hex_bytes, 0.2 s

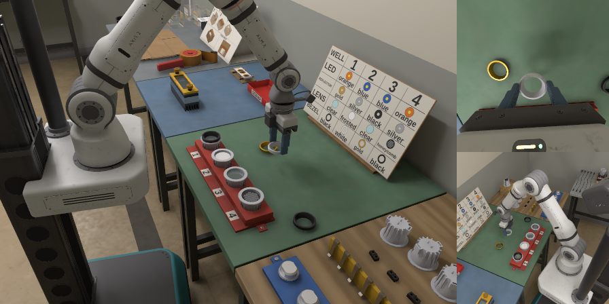R 155 639 941, 1 100 0, 40 0 -92, 57. Base. Camera 727, 0 58 82, 100 -1 0

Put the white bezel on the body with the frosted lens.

5C374379E800800800851800800800
